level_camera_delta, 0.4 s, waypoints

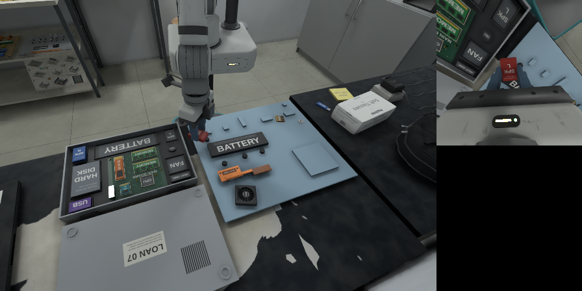R -43 462 445, 0 100 0, 41 0 91, 33. Base. Camera 536, 3 76 65, 100 -3 0

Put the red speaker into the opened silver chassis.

R432504530501574501489 B500500500
